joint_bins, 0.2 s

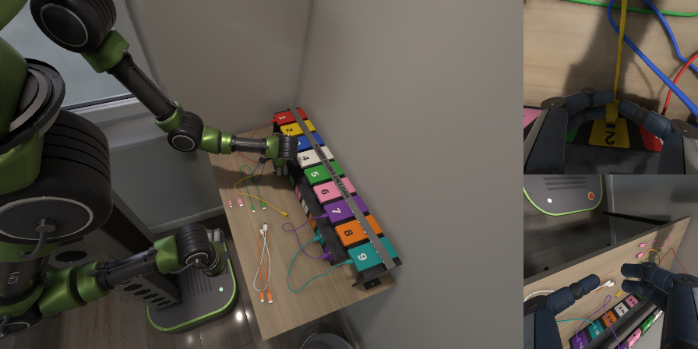R joints -3 -46 135 -8 -79 -78, 231 -158 120, 24 53 -81, 0 84 55, 25, tips 0 -22 129, 12 20 130, -12 20 131. L joints -20 17 67 -36 -97 -71, 537 120 24, 0 -4 -100, 0 100 -4, 8, tips 0 17 129, 12 -4 131, -12 -12 131. Torso joints 728. Base. Camera 254 -455 910, 20 54 -82, 94 -33 1

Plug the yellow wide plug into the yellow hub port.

128 128 128 128 128 128 50 128 128 128 128 128 128 128 128 128 128 130 125 128 129 128 0 128 128 128 128 128 128 128 128 128 128 128 128 128
